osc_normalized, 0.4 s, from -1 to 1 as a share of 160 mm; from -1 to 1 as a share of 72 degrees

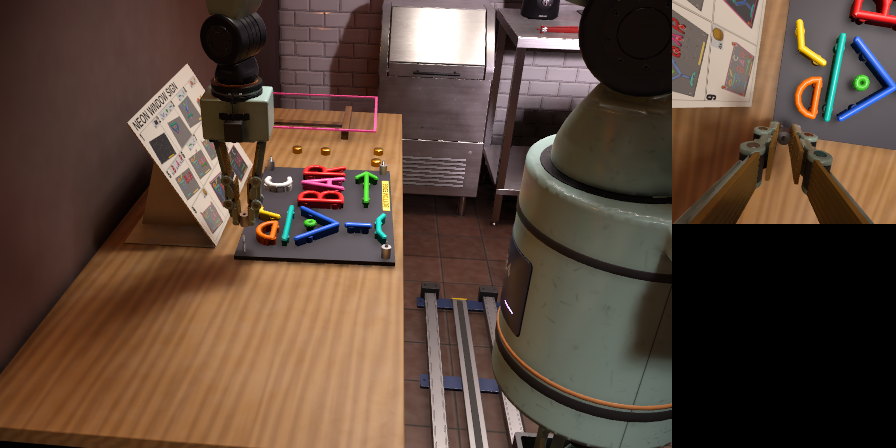R 590 -328 101, 0 -2 -100, -100 -5 0, 17. Base. Camera 330 779 694, 6 -87 -48, -100 -8 2

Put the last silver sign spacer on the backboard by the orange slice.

[0.004, 0.017, -0.079, 0.000, 0.000, 0.000, 0.90, 0.000, 0.000, 0.000]
